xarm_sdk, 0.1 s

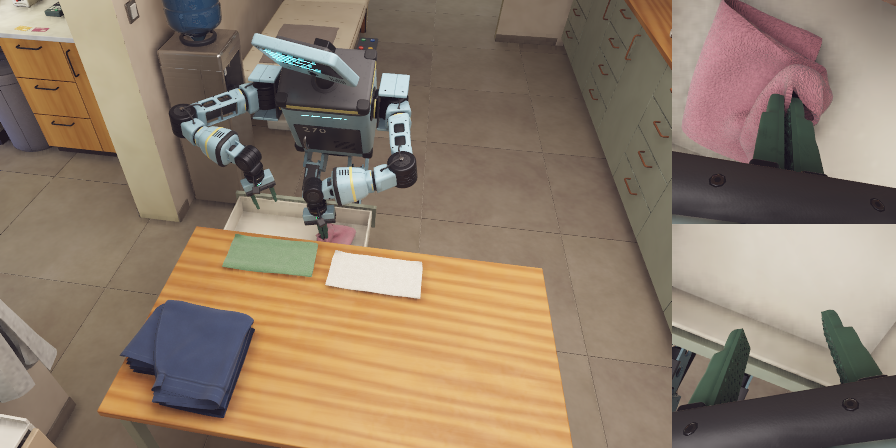R 430 -172 824, -8 18 -98, 53 -83 -19, 59. L 489 58 748, 0 17 -99, 13 -98 -16, 3. Base. Camera 1740 327 2033, -71 -13 -69, -17 98 0
right.set_servo_cartesian([430.1, -172.2, 824.3, -168.9, -1.6, 32.2])
right.set_gripper_position(454)
left.set_servo_cartesian([489.0, 58.3, 748.4, -170.5, -1.5, 7.3])
left.set_gripper_position(20)
base.move(0.0, 0.0, 0.0)

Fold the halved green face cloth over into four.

right.set_servo_cartesian([430.2, -172.4, 824.2, -168.9, -1.6, 32.2])
left.set_servo_cartesian([490.3, 45.6, 742.1, -170.2, -2.8, 13.6])
left.set_gripper_position(0)
base.move(0.1, 0.2, 0.0)
